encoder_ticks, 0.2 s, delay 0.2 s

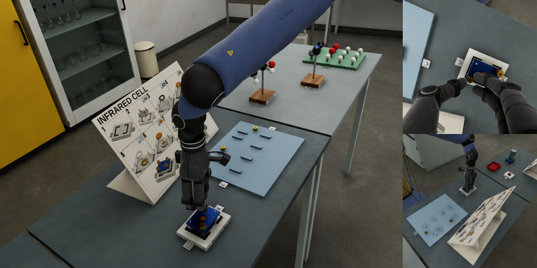R joints 111 -10 -125 70 -59 32 69, 842 229 61, 0 0 -100, -23 97 0, 12, tips 0 -18 177, 15 17 178, -15 17 179. Torso joints 621. Camera 491 718 684, 46 -69 -57, -86 -49 -10
3307,1935,624,2839,1373,2411,2832,12,0,-18,177,15,17,178,-15,17,179,621

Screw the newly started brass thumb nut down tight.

3306,1930,618,2832,1380,2415,2577,13,0,-18,177,15,17,178,-15,16,179,622
